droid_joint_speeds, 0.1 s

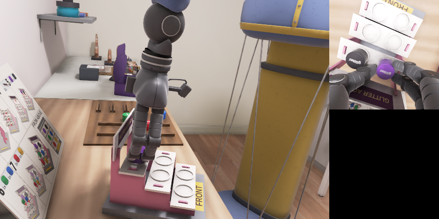R joints 89 6 -116 71 -68 1 100, 872 39 923, 7 -9 -99, 54 84 -4, 29, tips 0 -26 176, 15 26 178, -15 26 178. Torso joints 884. Base. Camera 1211 423 1198, -69 -64 -34, -71 70 10

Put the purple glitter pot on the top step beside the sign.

[0.00, 0.00, 0.00, 0.00, 0.00, 0.00, 0.00, 0.91, 0.000, -0.044, 0.021, 0.000, 0.029, 0.009, 0.000, 0.040, 0.010, 0.000, 0.000, 0.000, 0.00]
